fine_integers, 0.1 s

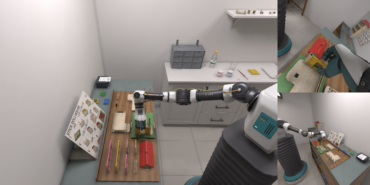R 407 -541 123, 1 12 -99, 41 91 11, 30, tips 15 25 124, 21 70 125, 4 70 125, -13 68 122, -28 71 109. Base. Camera 846 169 1119, -38 -67 -63, -87 49 0
40663,-54139,12255,-6517,-30544,-1815,2955,1537,2524,12422,2129,6977,12500,420,6982,12502,-1251,6850,12167,-2786,7103,10941,0,0,0

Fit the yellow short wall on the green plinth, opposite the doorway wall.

40551,-54140,13396,-6524,-30536,-1816,1950,1591,3506,12154,2120,6469,12393,421,6650,12445,-1250,6668,12164,-2777,6929,10939,2,4,1
